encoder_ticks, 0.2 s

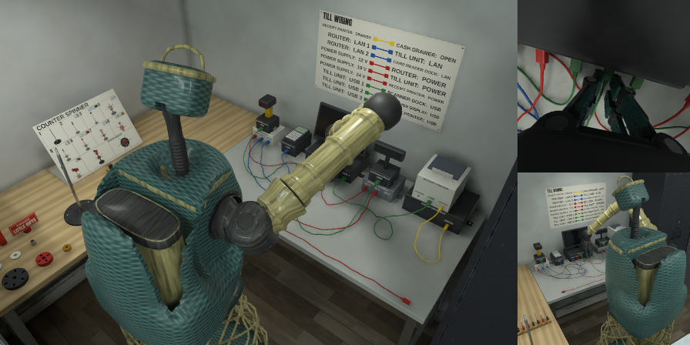R joints 117 21 32 96 -62 -43 57, 786 -140 41, 4 0 -100, -11 -99 -1, 15. Torso joints 678. Base. Camera -584 -715 1314, 62 44 -65, 56 -83 -3
3376,2282,2415,3139,1339,1557,2699,15,678,0,0,2048

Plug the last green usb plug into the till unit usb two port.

3378,2279,2413,3138,1336,1557,2703,31,678,0,0,2048
